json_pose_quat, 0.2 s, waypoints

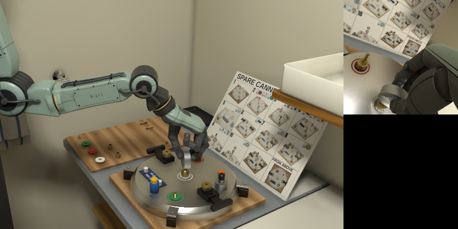R 205 -517 137, -1 0 -100, 30 -95 0, 15, tips 19 39 148, 31 72 150, 8 73 149, -13 50 68. Base. Camera -764 -607 696, 90 13 -41, 15 -99 3
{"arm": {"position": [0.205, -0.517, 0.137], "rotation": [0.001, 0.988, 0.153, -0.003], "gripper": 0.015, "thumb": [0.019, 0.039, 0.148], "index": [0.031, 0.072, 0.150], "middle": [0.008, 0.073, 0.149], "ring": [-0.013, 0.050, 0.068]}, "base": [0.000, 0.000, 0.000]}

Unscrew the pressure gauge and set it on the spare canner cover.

{"arm": {"position": [0.207, -0.518, 0.136], "rotation": [0.002, 0.862, 0.507, -0.001], "gripper": 0.001, "thumb": [0.021, 0.053, 0.144], "index": [0.029, 0.064, 0.148], "middle": [0.008, 0.068, 0.148], "ring": [-0.013, 0.052, 0.067]}}
